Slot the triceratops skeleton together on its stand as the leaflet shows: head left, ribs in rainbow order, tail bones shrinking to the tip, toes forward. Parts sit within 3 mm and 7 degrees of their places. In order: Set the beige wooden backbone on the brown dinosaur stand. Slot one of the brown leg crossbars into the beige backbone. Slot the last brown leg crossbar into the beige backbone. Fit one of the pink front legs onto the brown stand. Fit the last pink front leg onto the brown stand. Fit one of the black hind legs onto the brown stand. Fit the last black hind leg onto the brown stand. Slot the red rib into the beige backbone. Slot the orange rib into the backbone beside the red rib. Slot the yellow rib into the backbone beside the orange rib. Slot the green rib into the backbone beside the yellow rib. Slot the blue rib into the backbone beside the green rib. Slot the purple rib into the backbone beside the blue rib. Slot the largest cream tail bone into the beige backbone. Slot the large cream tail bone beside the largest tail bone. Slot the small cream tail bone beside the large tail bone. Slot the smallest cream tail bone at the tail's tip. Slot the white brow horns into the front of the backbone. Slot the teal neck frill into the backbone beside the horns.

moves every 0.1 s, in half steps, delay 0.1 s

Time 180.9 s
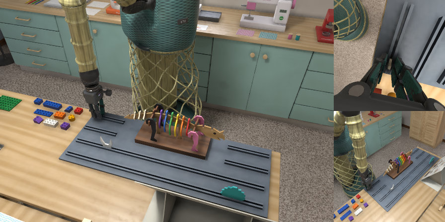C541 R415721507500600500470500405022e424544501

R499498502500500500478
hold
R502500501
hold
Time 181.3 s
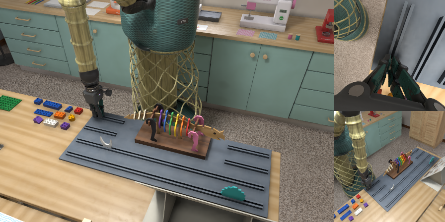C541 R415721507500600500470500405006e424544501

hold
hold
R500490500
R500476500500502500500
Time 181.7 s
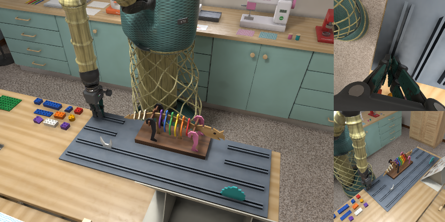C541 R415721507500600500470500405006e424543501

R507460498500510500500
R514454496500520500500
R522458491500528500500
R528466486502534501500
